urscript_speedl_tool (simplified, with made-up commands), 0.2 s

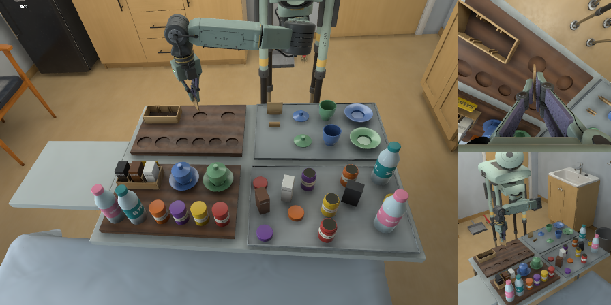R -193 670 852, 0 100 1, 89 -1 46, 3. Base. Camera 804, -8 76 65, 100 10 0

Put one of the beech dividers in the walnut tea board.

speedl(in_tool([0.124, -0.170, -0.011, -0.02, -0.02, 0.72]), a=5)
rq_move(254)
set_base([0.000, 0.000, 0.00])
